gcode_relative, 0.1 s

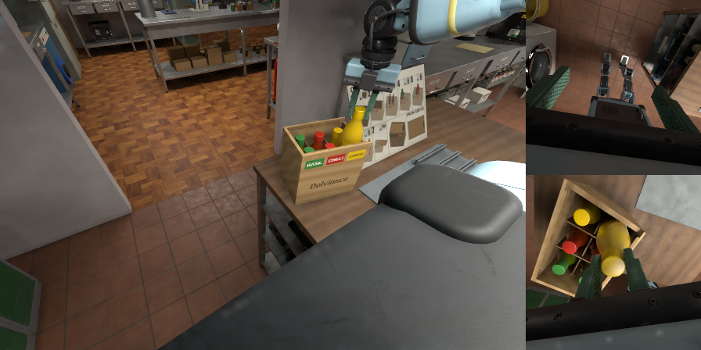R 414 -553 1139, 0 -1 -100, -88 -48 1, 28. L 414 121 1383, 0 0 -100, 0 -100 0, 110. Base. Head -33 44. Camera 95 -45 1437, 60 -39 -70, -54 -84 0

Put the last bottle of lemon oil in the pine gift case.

T1 G91 G1 X-0.2 Y0.2 Z-18.7 A0.0 B0.0 C0.0 S1.0
